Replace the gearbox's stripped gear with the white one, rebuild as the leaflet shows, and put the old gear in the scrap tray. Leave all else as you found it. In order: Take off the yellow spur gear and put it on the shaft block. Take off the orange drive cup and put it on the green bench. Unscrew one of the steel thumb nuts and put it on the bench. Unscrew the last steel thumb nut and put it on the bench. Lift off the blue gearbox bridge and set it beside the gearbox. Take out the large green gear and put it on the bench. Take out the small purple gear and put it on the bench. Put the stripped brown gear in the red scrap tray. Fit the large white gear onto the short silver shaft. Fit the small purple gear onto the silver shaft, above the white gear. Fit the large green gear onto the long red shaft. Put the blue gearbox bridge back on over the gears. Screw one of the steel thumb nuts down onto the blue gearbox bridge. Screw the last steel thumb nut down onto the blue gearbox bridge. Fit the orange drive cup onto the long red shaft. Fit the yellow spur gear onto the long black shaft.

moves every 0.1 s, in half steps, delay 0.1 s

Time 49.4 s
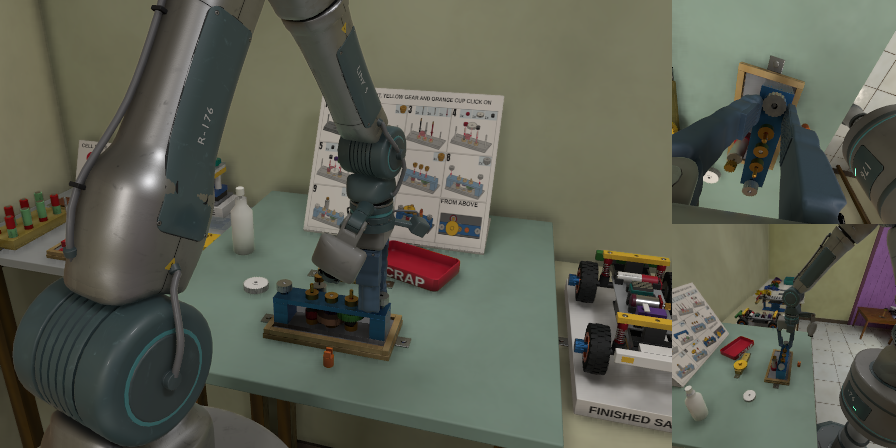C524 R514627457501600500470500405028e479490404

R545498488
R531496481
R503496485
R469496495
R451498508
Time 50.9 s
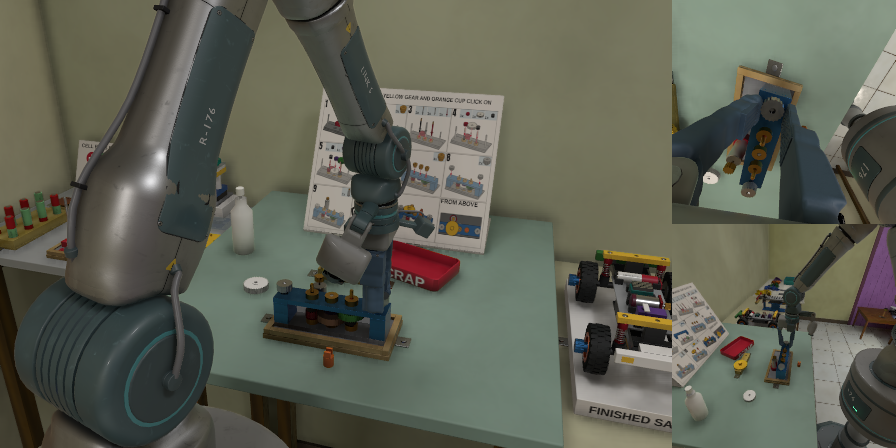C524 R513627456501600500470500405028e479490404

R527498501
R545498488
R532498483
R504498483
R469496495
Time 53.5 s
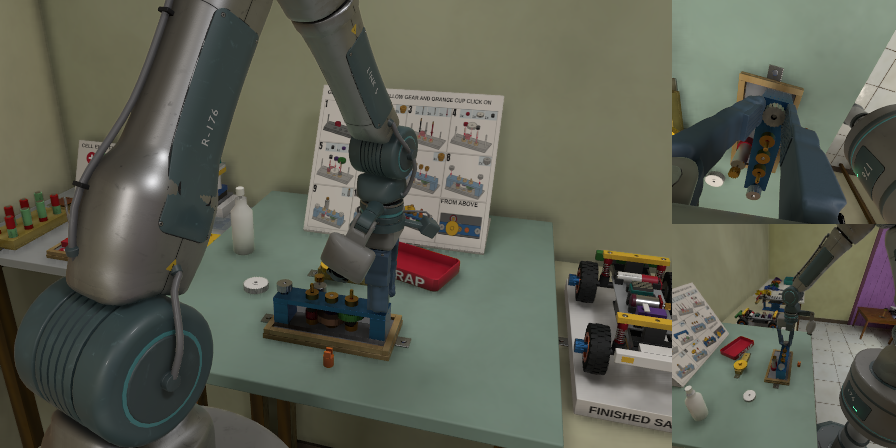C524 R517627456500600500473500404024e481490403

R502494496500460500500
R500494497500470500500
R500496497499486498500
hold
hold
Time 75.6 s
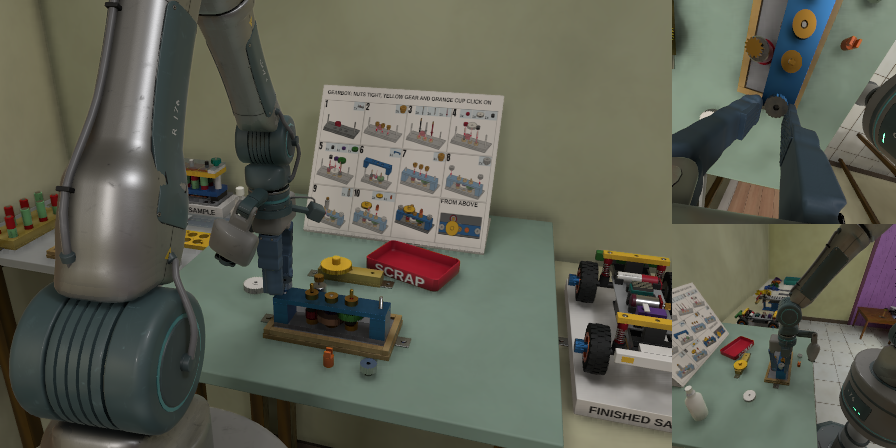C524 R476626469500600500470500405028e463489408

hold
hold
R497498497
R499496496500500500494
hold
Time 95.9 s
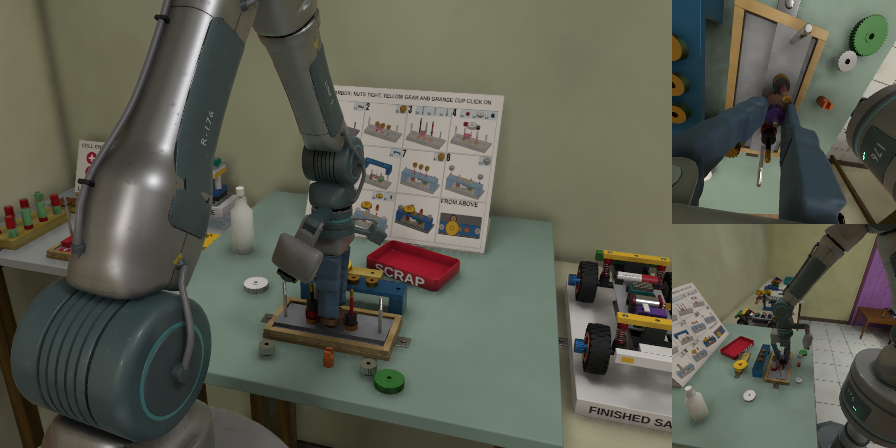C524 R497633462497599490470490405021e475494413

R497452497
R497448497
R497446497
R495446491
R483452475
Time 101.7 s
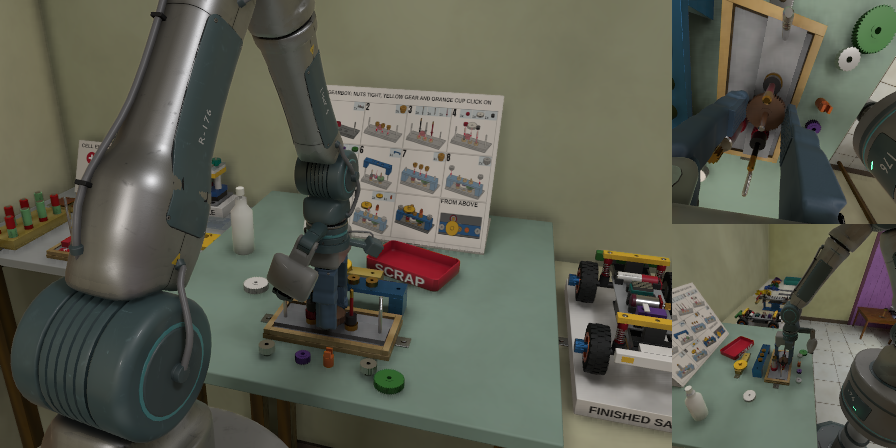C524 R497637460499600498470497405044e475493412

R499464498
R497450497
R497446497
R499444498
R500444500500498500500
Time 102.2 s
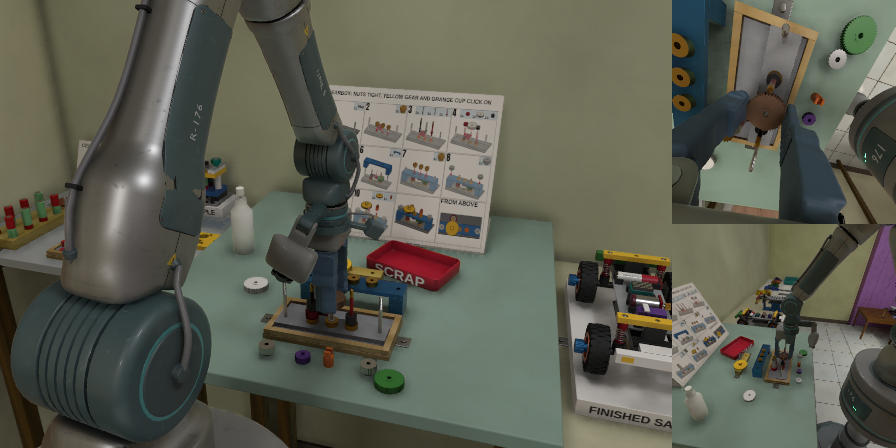C524 R497627460499600498470498405044e471488404

R504440505500496500500
R512438514500492500500
R527450535500484500500
R543468556500476500500
R558484574502470499500
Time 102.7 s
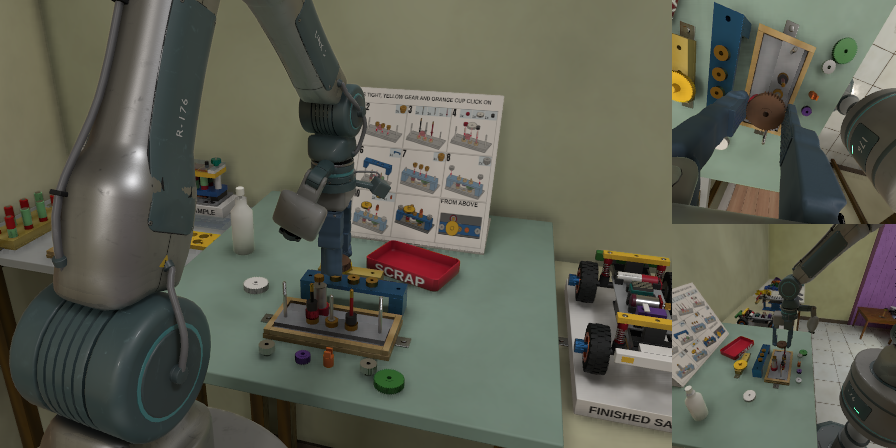C524 R501612465499600498479498402044e471487402

R565494581504466499500
R565498581504464499500
R565496581503464497500
R565496581503464497500
R565498581504466499500
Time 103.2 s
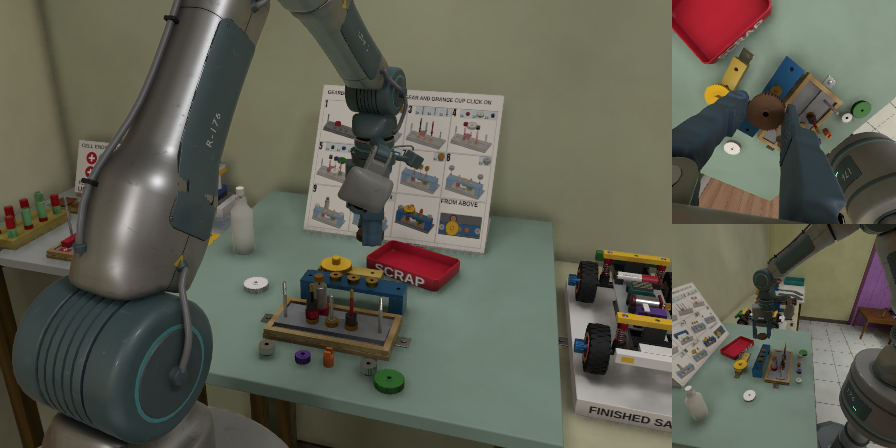C524 R519611488500600499511499401044e482499417

R566498583504466499500
R566496583504464499500
R563500583503464500500
R560506578503466500500
R548524562504474499500
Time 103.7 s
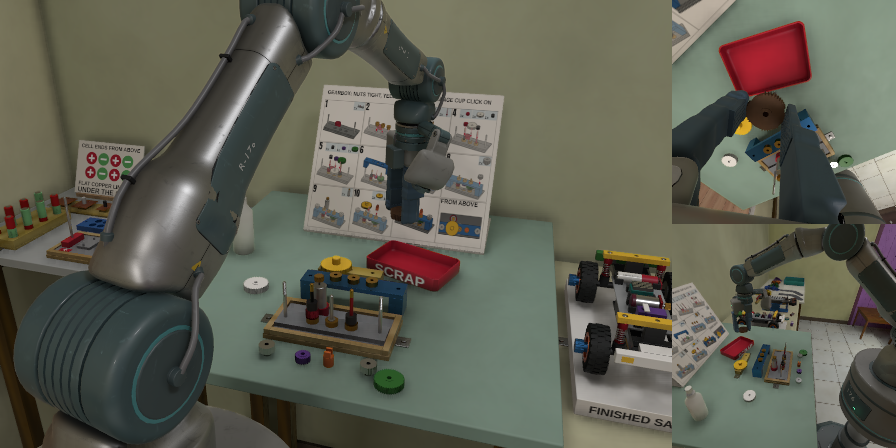C524 R537612511498600500543501410044e494520433

R534544542503482497500
R518570521503490497500
R505590506
R499596498
R496590498
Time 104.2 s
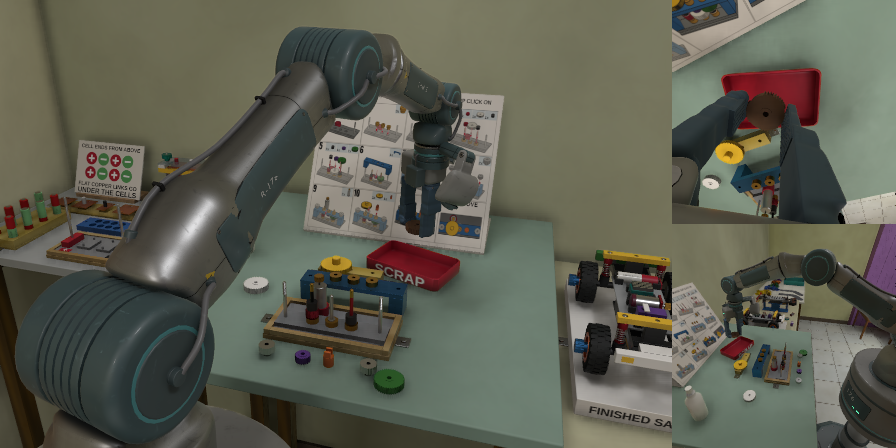C524 R544630519499600501554502416044e499535440

R496568498
R497544497
R499522496
R497510497
R497502497
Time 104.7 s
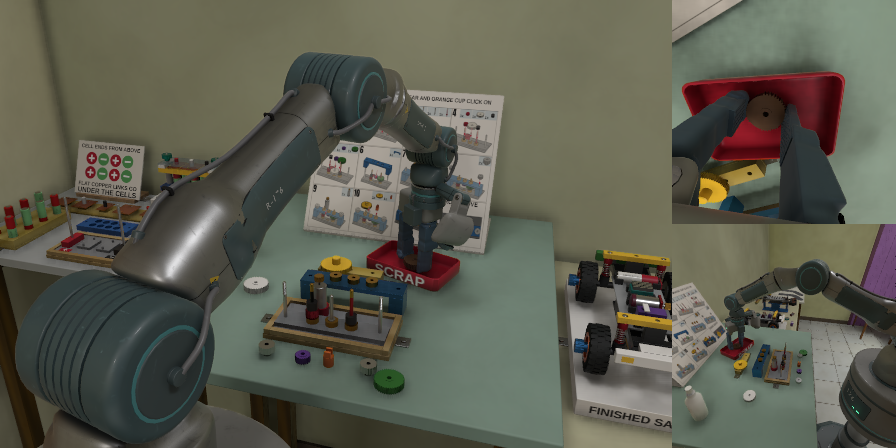C524 R544644519499600502554502416044e500540442

hold
hold
R497498497500500500510
R497498497500500500506
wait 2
R499488498
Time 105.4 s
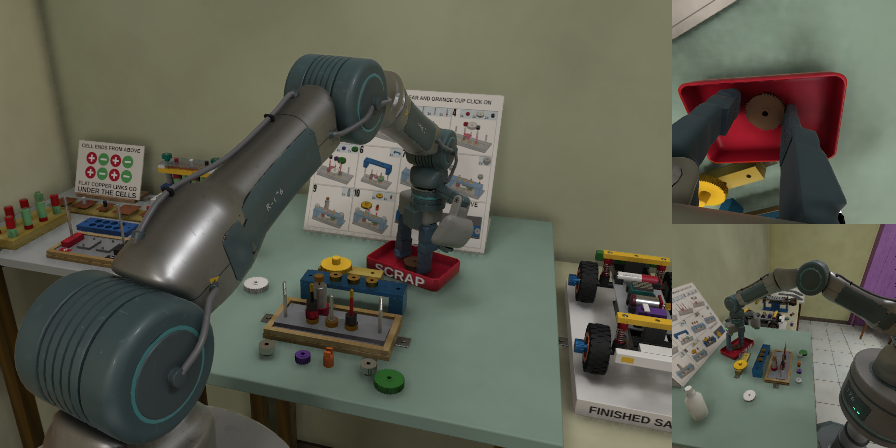C524 R544644519499600502554502416050e500540442

R499470496
R498446494
R492426494
R474424491500504500504
R449440483500508500500
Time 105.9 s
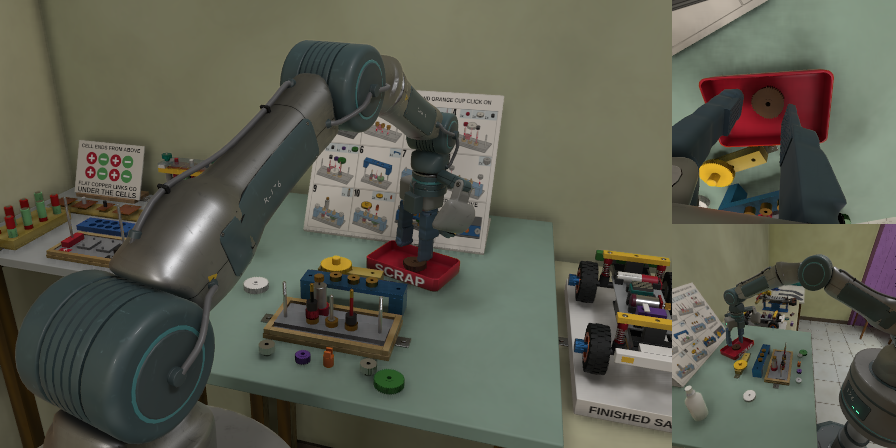C524 R543633519499600502553502416050e497531439

R425464478497510500500
R406482473497514500500
R394494472497516500500
R393496471498516501500
R393498471498516501500
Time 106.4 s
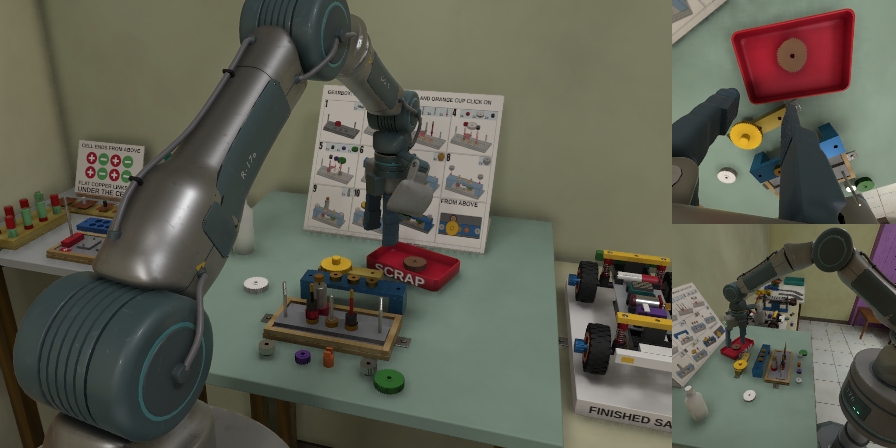C524 R520626513500600501543500410054e484515434

R393498471498516501500
R393496471497516500500
R394496470497516500500
R393498468498516501500
R392498469498516501500
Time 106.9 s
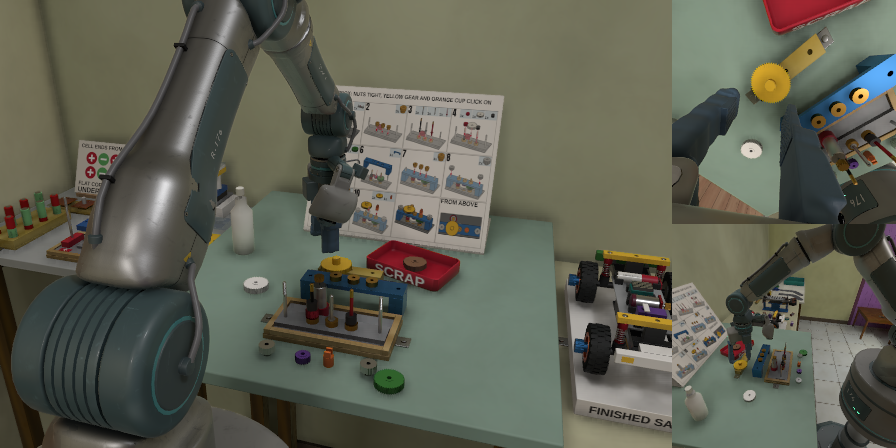C524 R492627505501600499528499404054e469505430

R396500471498516501500
R398504474498514501500
R414520477498512501500
R439538481498510501500
R467548489
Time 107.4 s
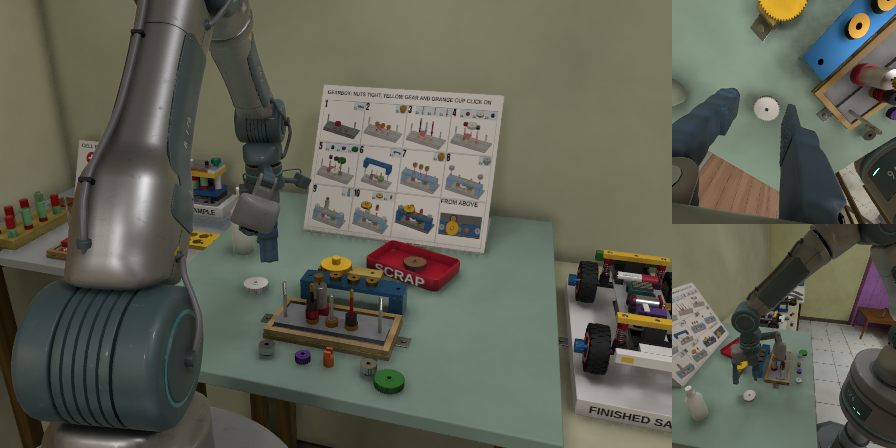C524 R466630499501600498515498401054e458502429

R486542496
R497530497
R500518497
R500508497
hold
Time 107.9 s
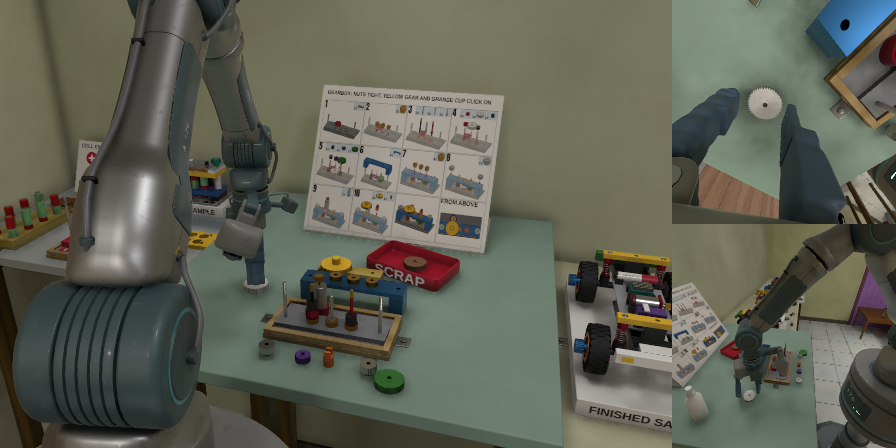C524 R463639498500600498514498401054e458506433

hold
hold
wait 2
R497508500
R498518501
R498522501
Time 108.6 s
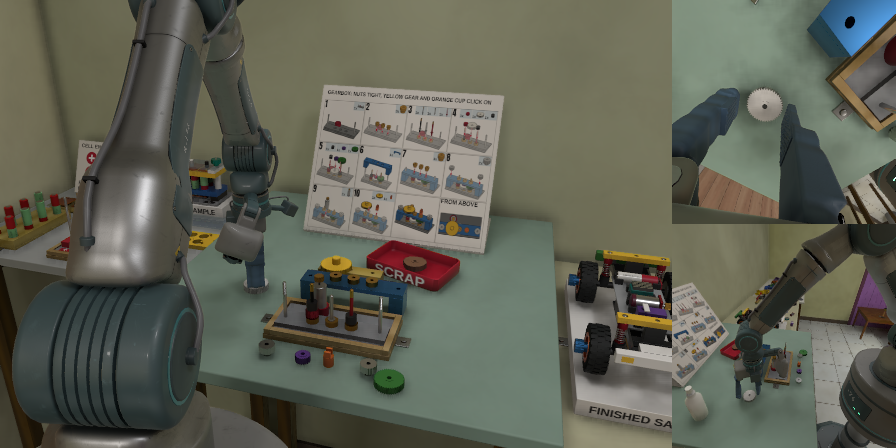C524 R463641498500600498514498401054e458507434

R498518501
R498512501
R500506500
R499502498
hold
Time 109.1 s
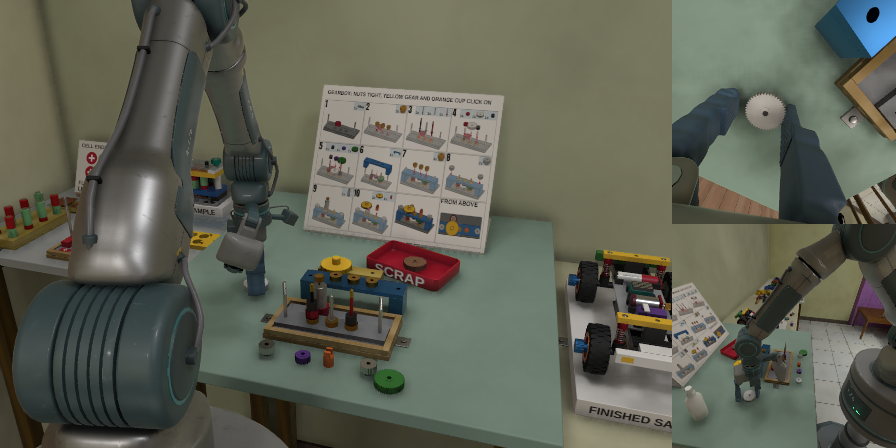C524 R463645499500600498514498401054e458509436

hold
R500498497500502500488
hold
R499498498
hold
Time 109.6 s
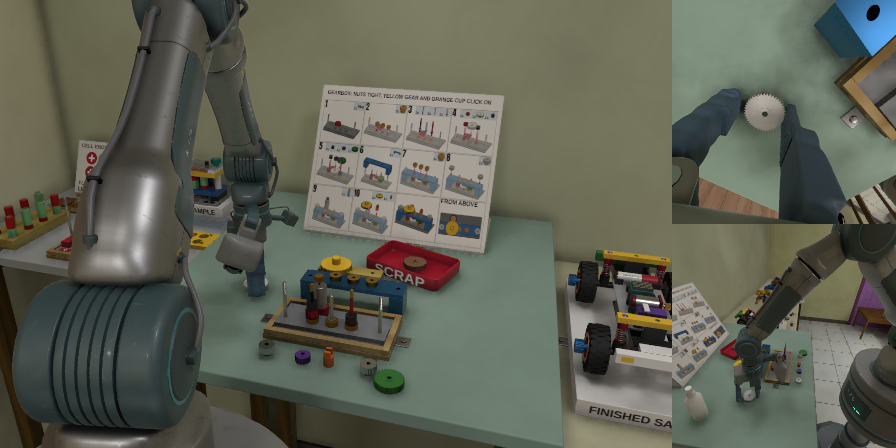C524 R463645499500600498513498401044e458510436

hold
R499496498500500500493
hold
hold
R500498497
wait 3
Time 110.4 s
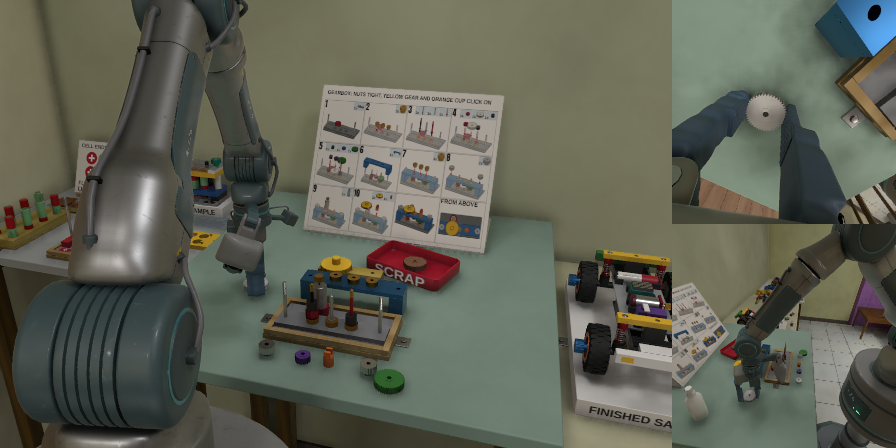C524 R463645499500600497513497401044e458510436

R499480498
R499458498
R499430496
R499410496
R500398497
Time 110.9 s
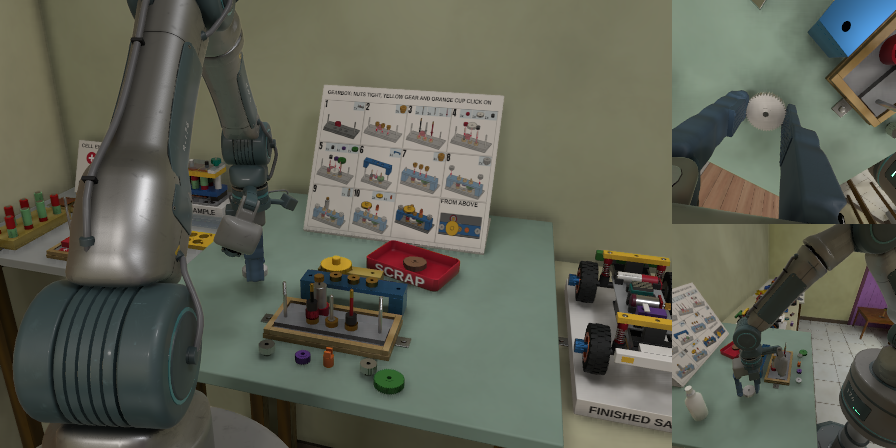C524 R463632499500600498513498401044e457503429

R502402496
R511420485500504500500
R524440469500508500500
R542464448500516500500
R556482430500522500500
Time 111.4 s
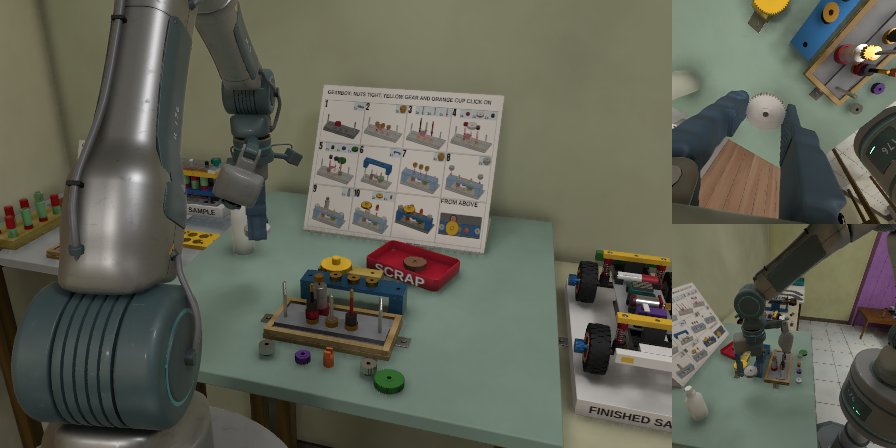C524 R468613493500600498507498400044e459493416

R567494421499524498500
R567496418499524498500
R567498418499524498500
R567498418499526498500
R565504423499524498500
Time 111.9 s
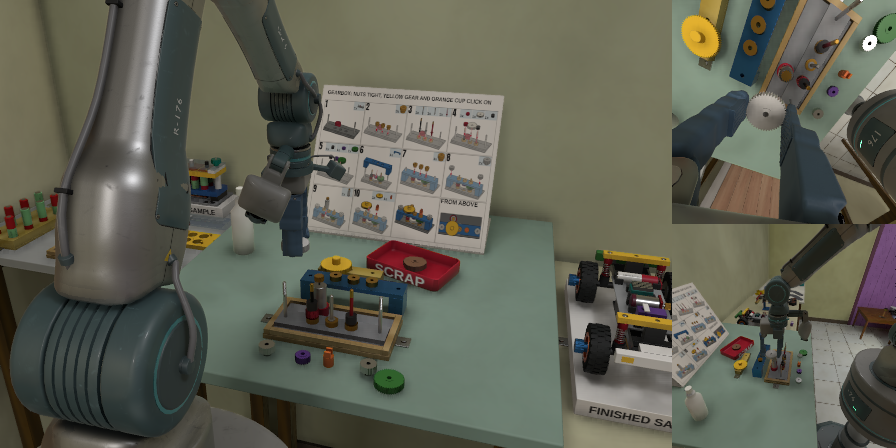C524 R486613472499600498483498401044e465486403

R558512429499522498500
R544530446499516498500
R525544465499510498500
R510544484
R500532494500502500500
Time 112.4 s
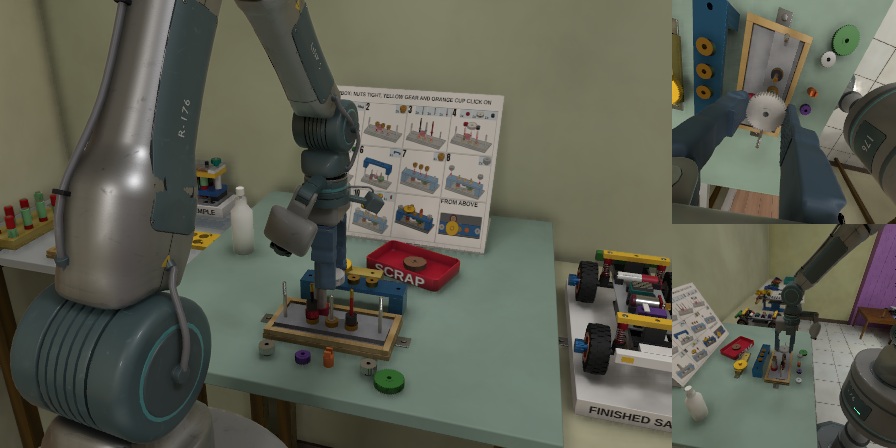C524 R497621460499600498471498404044e470487402

R497520497
R499512496
hold
R499498498
hold
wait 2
